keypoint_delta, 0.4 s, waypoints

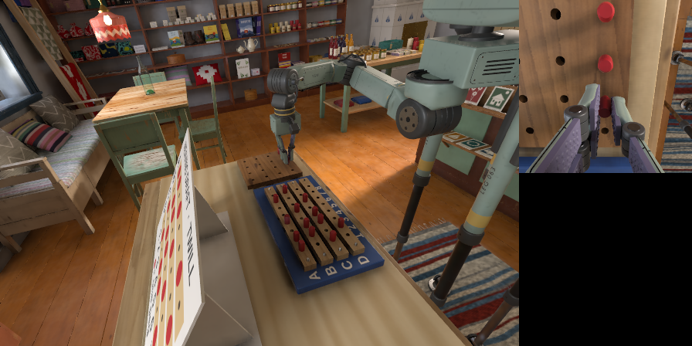R 50 414 732, 0 100 0, 96 0 27, 10. Base. Camera 472, -6 54 84, 99 11 0

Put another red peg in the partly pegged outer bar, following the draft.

R504453486510501503490501498 B500500500
